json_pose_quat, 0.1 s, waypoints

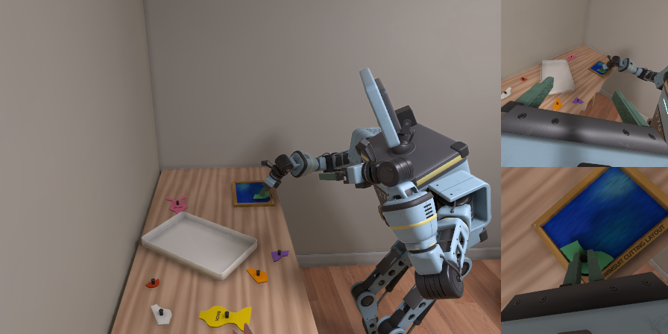R 479 -523 53, 39 -33 -86, -63 -77 1, 13. L 456 161 473, 33 -87 -38, -94 -34 -5, 110. Base. Camera 997 1130 980, -24 -88 -41, -97 26 1
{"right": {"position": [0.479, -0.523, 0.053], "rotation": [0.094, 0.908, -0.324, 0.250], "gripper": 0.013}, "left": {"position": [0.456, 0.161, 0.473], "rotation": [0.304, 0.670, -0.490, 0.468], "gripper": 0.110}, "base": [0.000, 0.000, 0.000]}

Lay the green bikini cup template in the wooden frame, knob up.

{"right": {"position": [0.479, -0.523, 0.047], "rotation": [0.093, 0.907, -0.327, 0.249], "gripper": 0.000}, "left": {"position": [0.455, 0.161, 0.474]}, "base": [-0.001, 0.000, 0.001]}
